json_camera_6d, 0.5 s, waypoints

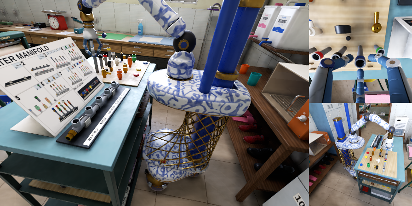R -391 -320 913, -5 82 57, -66 40 -64, 42, tips 0 -29 147, 26 15 146, -25 14 147. Base. Camera 1235, 6 -81 -58
{"arm": {"position": [-0.391, -0.320, 0.913], "rotation": [0.750, 0.413, -0.516, -0.659, 0.403, -0.636], "gripper": 0.042, "thumb": [0.000, -0.029, 0.147], "index": [0.026, 0.015, 0.146], "middle": [-0.025, 0.014, 0.147]}, "base": [0.000, 0.000, 0.000]}

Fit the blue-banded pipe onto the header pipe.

{"arm": {"position": [-0.391, -0.317, 0.915], "rotation": [0.750, 0.414, -0.516, -0.659, 0.402, -0.636], "gripper": 0.024, "thumb": [0.000, -0.019, 0.147], "index": [0.019, 0.011, 0.146], "middle": [-0.015, 0.009, 0.147]}, "base": [0.000, 0.000, 0.000]}
